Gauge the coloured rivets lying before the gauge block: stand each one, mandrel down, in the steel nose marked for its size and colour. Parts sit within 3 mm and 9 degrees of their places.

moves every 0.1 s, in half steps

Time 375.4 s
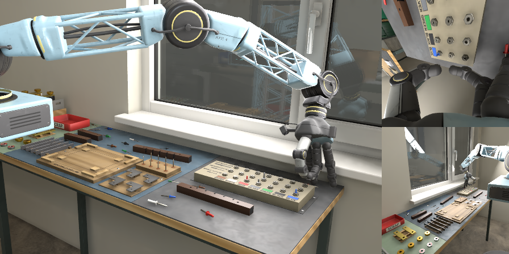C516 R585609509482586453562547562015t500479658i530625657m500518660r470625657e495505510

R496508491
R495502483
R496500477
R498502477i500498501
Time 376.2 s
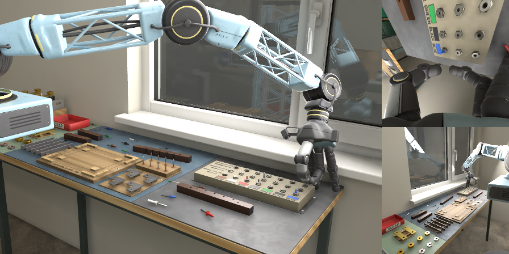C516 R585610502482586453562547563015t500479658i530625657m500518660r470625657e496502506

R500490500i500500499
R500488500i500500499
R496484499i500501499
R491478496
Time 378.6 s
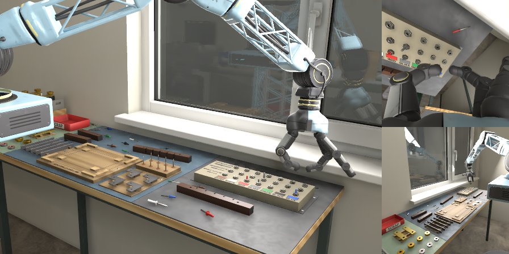C516 R584606516498599486597499474015t500479658i530625656m500518660r470625657e489479501

R508520534515558482500
R509522532517560485500
R507524530517560487500
R506524523514554488500
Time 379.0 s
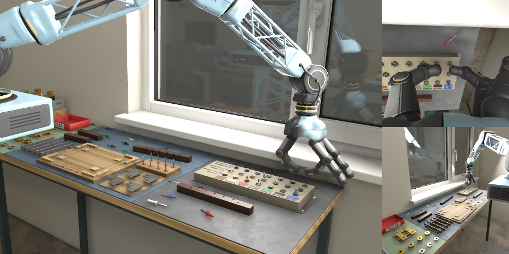C516 R586610522504600496577495437015t500479658i530625656m500518660r470625657e489478502

R504522521512546490500
R502518513509536494500
R499512504507524497500
R500508500504512499500
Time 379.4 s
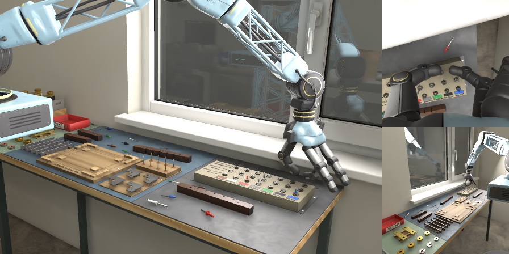C516 R586614525507600501561497421015t500479658i530625656m500518660r470625657e489479504

hold
hold
hold
R513510508
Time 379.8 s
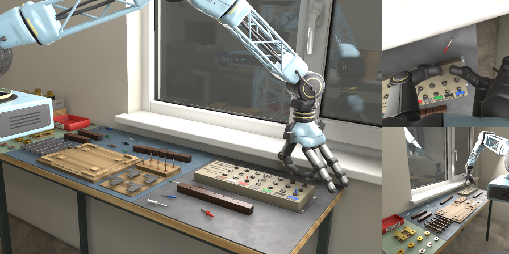C516 R587614525507600501560497420015t500479658i530625656m500518660r470625657e489479504

R523522516
R531532522
R529532519
R518530511
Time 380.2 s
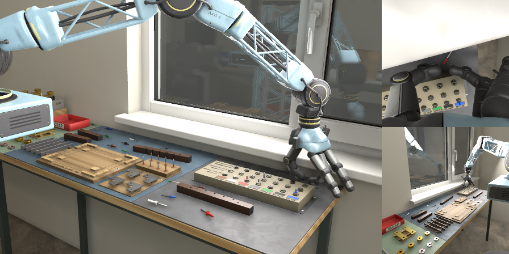C516 R592620529507600501560497420015t500479658i530625656m500518660r470625657e492488506

R507530505
R500526502
R500518500
R500516500
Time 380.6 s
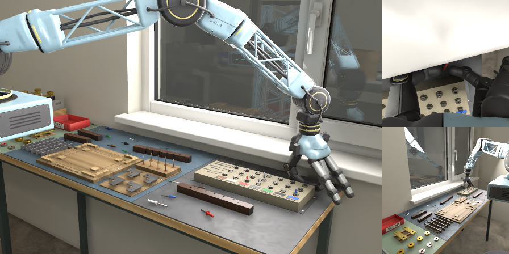C516 R593625529507600501560497420015t500479658i530625656m500518660r470625657e493492507

R500512500
hold
R500504500t500500501
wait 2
Rt500503501m500497500
R500502500t500504501m500495500
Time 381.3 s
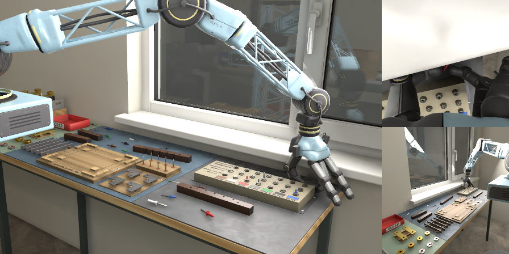C516 R593626529507600502560497420014t500480657i530625656m500517660r470625657e493493507

hold
Rt500504500m500495500
Rm500495500
Rt500503500m500495500
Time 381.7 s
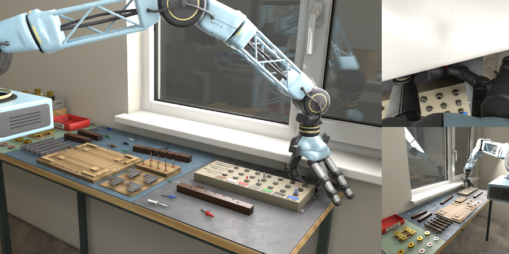C516 R593626529507600502560497420003t500485657i530625656m500511660r470625657e493493507

Rt500503500m500495500
Rt500504500
hold
Rt500500499i500499501m500498499r500499501
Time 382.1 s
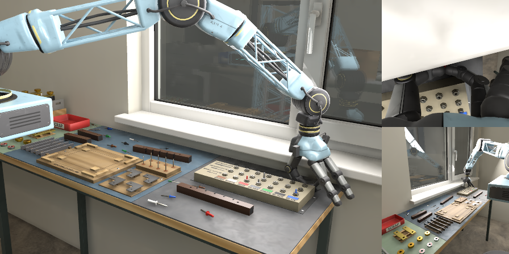C516 R593626529507600502560497420000t500487658i530625656m500508660r470625657e493493507

Rt500501499i500494505m500495497r500494505
R498500498i500493506r500493506
R498494500t500502499i500492506m500495497r500492506e499494492
R500488500t500503499i500492506m500495498r500492506
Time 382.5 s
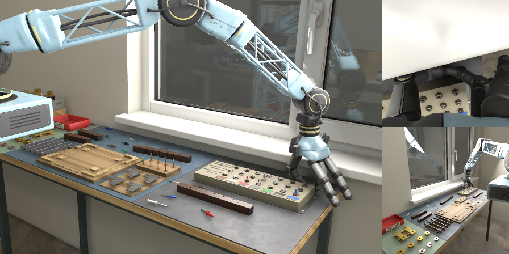C516 R593625529507600501560497420000t500487657i530618662m500507659r470618662e493493506

R500478500i500492506r500492506
R500472500t500504498i500492505m500494497r500492505
R500478500i500492505m500493496r500492505
R500490500i500492505r500492505
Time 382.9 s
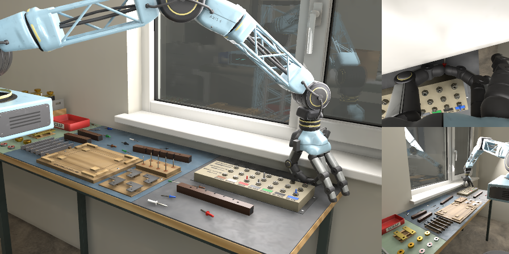C516 R593621529507600501560497420000t500487657i530608669m500507660r470608669e493490506

Ri500492505r500492505
Rt500505497i500492505r500492505
Ri500493504r500494503
R498492498500494500500
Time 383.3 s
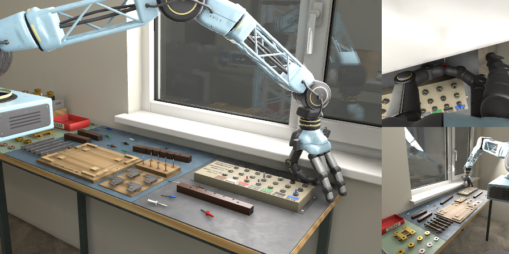C516 R593621529507600501560497420000t500487657i530599675m500507660r470599675e493490506

R497478495500482498500
R490462486500468498500r500498501
R483456473500458498500
R475456459500448500500
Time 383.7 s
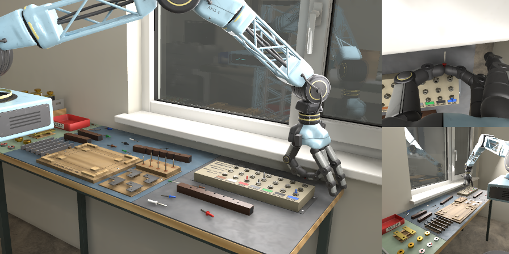C516 R591615526508600503575496434000t500487657i530597676m500507660r470596676e491483501

R465460447500440500500
R458466438500436502500
R455474431500436502500
R454480427502436502500e480462409
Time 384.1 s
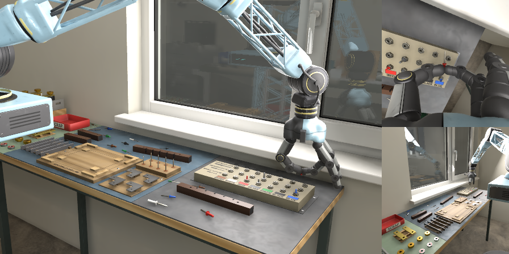C516 R583608514507600505596495471000t500487657i530597676m500507660r470595676e487472487

R450486426502436500500e479468403
R449488422502434500500
R449494422502434500500
R449500420502436500500
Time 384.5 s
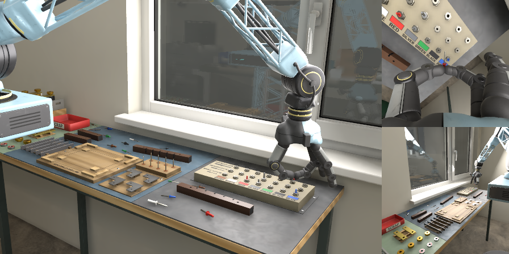C516 R573606499504600509598494517000t500487657i530597676m500507660r470595676e482466468

R448506418502436498500
R447510419504436499500
R449514422505436497500
R451522424505436497500e471514401
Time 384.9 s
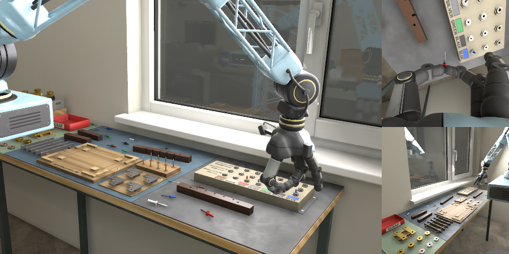C516 R563608483502599512581492558000t500487657i530597676m500507660r470595676e477464450

R454528429505436495500
R459536436505440495500
R466544449505444495500
R480544466505456497500
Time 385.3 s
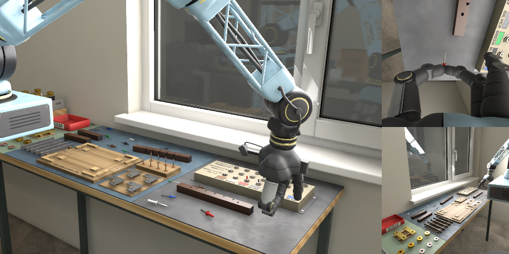C516 R555614470500599515549487586000t500487657i530597676m500507660r470595676e472469432

R489540482504468499500
R495528493502480498500
hold
hold
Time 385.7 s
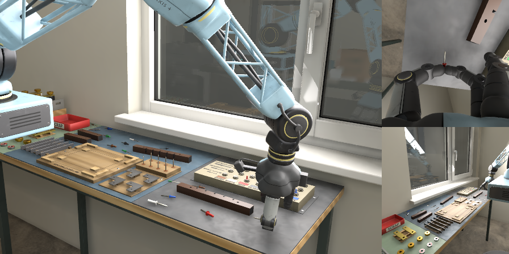C516 R553620467498598517534484593000t500487657i530597676m500507660r470595676e472475427

hold
R500500498500500500500
hold
hold
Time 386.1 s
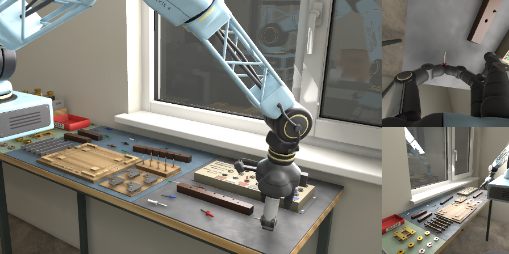C516 R553620467498599517534484593000t500487657i530597676m500507660r470595676e472475427

R498512502
R498524502
R498526502
R500516500
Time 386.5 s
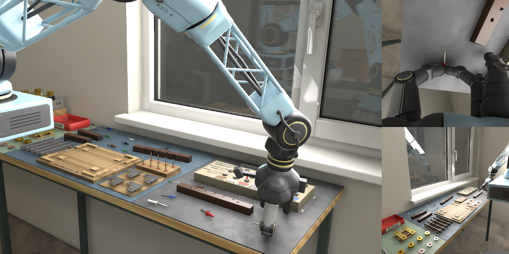C516 R553624467498598517534484593000t500487657i530597676m500507660r470595676e474477427

R500506500
hold
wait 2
Rt500503499m500497499
R500502500t500501500m500499500
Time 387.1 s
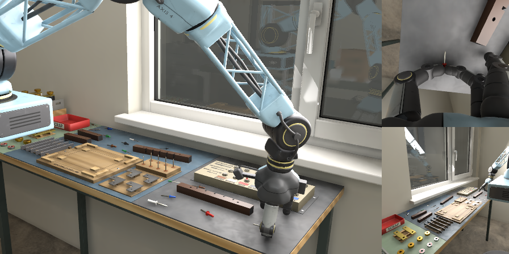C516 R553625467498599517534484593000t500487657i530597676m500507660r470595676e474478427

Rt500499500m500501500
hold
Rt500498500m500502500
Rt500498500
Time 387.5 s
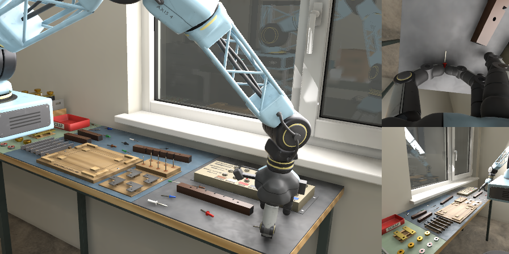C516 R553625467499598517534484593000t500486658i530597676m500508660r470596676e474478427

R500490502t500495500i500502499m500505500r500502499
R500480502t500493500i500514492m500509500r500513493
R500464500t500495500i500520487r500518489
R500458500t500498500i500520486r500517489e485476495
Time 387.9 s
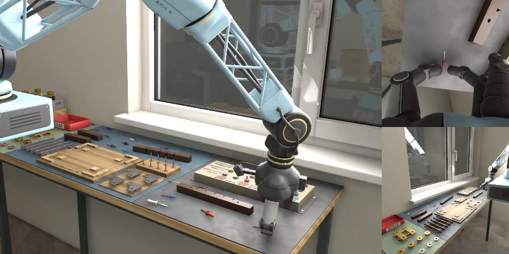C516 R553622467499599517534484593012t500480658i530608669m500516660r470606671e473476428

R500470500i500514489r500516489
R500488500i500509493r500512491
Ri500505496
Rr500504497
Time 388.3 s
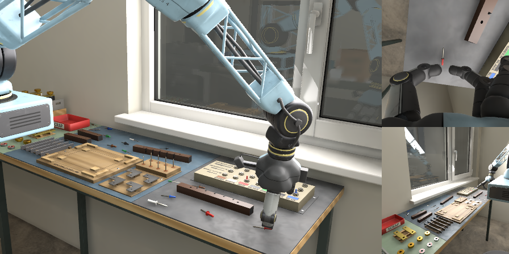C516 R553618467499599517534484593014t500480658i530623658m500517660r470622659e471474427

Ri500501499
R498500500500506500500
R498500500498518502500r500501499
R500498500497532506500
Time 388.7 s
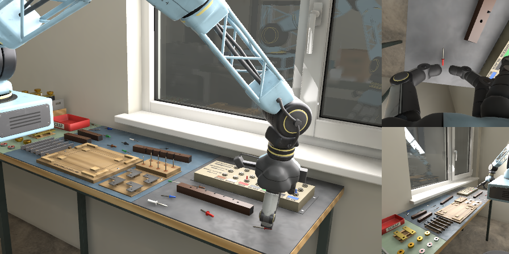C516 R553618467499599517539485591014t500480658i530624657m500518660r470623659e471473428

R502498502495544507500
R500498500495552507500
R500498500495560507500
R500498500494566509500
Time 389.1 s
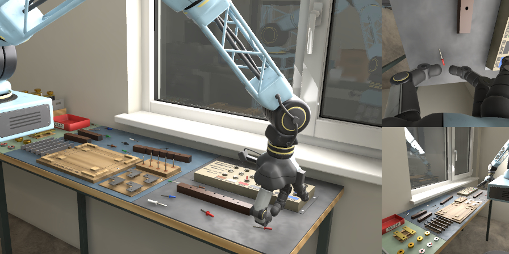C516 R553617467499599514568490572014t500480658i530624657m500518660r470623659e473468435

R500500500494568509500e510480545
R500498500493566507500
R498498498493566505500
R500500500493566505500
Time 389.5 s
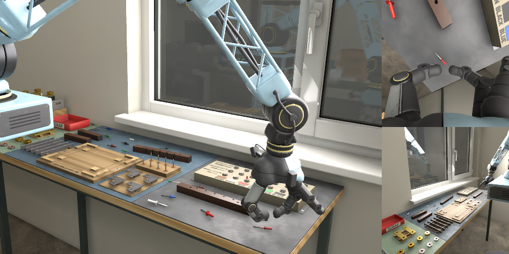C516 R553617467500599510594497533014t500480658i530624657m500518660r470623659e475464445

R500500500495566505500
R500498498495566505500
R500500498495568503500e506488544
R500500500495568503500
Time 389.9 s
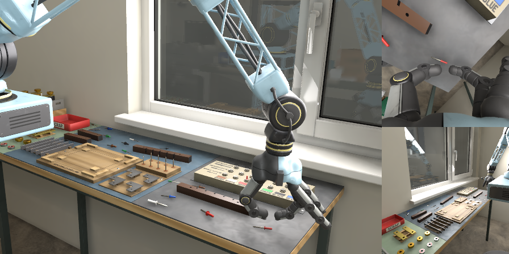C516 R553617466500600508600500492014t500480658i530624657m500518660r470623659e477461455

R500500500495566503500
R502498500494566501500
R500500498494566501500
R498500500496568501500
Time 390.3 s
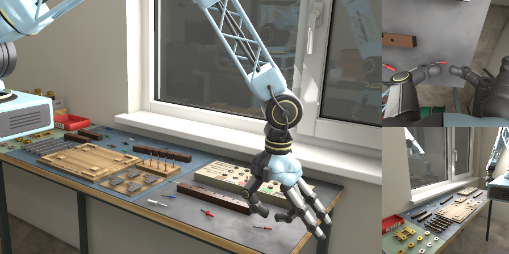C516 R553617466502600503581501442014t500480658i530624657m500518660r470623659e478459465

R498500498496568499500
R500500500496566499500e504496545
R500500500496566499500
R500500498496566499500
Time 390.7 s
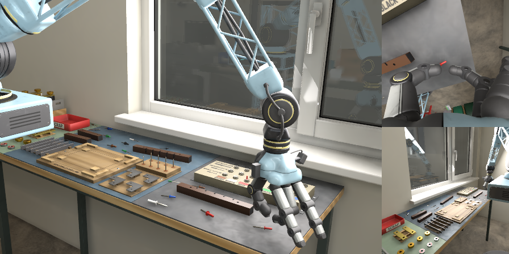C516 R553618466503600501545499411014t500480658i530624657m500518660r470623659e479459474

R502500500496566497500
R500500500496566497500
R500502498497568495500
R500502498497564495500
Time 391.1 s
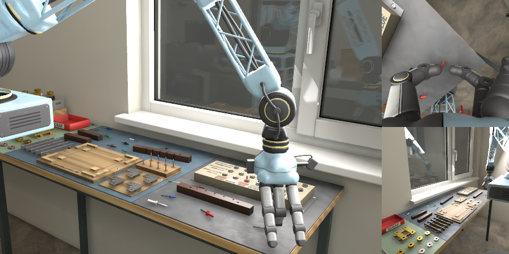C516 R553618466504600497499497400014t500480658i530624657m500518660r470623659e480459485

R500500500497556495500e501502541
R500500500498546498500
R500500500498534498500
R500502500498522498500
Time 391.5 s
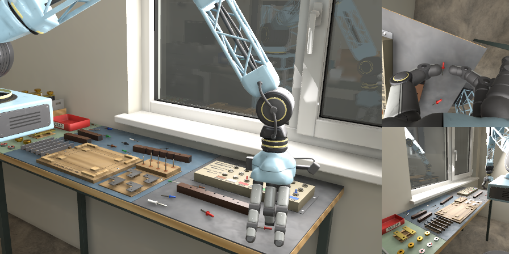C516 R554618466505600495468497405014t500480658i530624657m500518660r470623659e480459491

hold
hold
R498500500
hold
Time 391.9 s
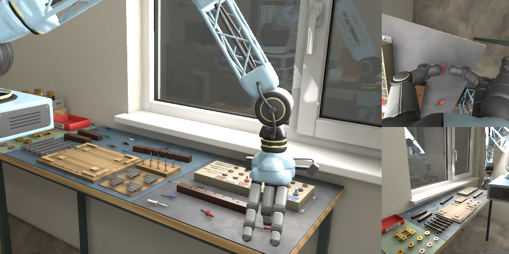C516 R554618466505600494462497408014t500480658i530624657m500518660r470623659e480460493

hold
hold
R495522505500498500500
R490540508
R491542506500498500500
